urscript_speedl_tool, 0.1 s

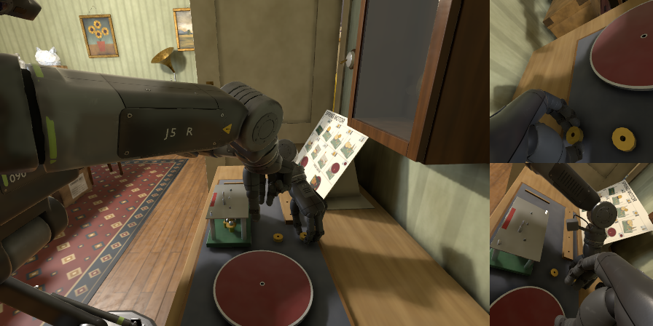R 23 244 410, 0 100 2, 36 -1 93, 44, tips 15 17 124, 24 76 125, 6 76 125, -10 40 66, -21 39 59. L 142 404 532, 1 100 -1, -48 1 88, 20, tips 15 -31 123, 24 -66 125, 6 -67 125, -10 -41 57, -22 -41 51. Base. Camera 431, -1 35 94, 100 3 0

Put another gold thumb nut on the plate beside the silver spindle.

speedl(in_tool([0.000, 0.000, 0.000, 0.00, 0.00, 0.00]), a=5) # right
rq_move(139) # right
set_thumb([0.000, 0.000, 0.000]) # right
set_index([0.000, 0.000, 0.000]) # right
set_middle([0.000, 0.000, 0.000]) # right
set_ring([0.000, 0.000, 0.000]) # right
set_little([0.000, 0.000, 0.000]) # right
speedl(in_tool([0.001, 0.004, -0.167, 0.00, 0.00, 0.00]), a=5) # left
rq_move(241) # left
set_thumb([-0.001, -0.010, -0.006]) # left
set_index([-0.006, 0.014, -0.005]) # left
set_middle([0.008, 0.011, -0.008]) # left
set_ring([0.001, -0.019, -0.008]) # left
set_little([0.000, 0.000, 0.000]) # left
set_base([0.000, 0.000, 0.00])
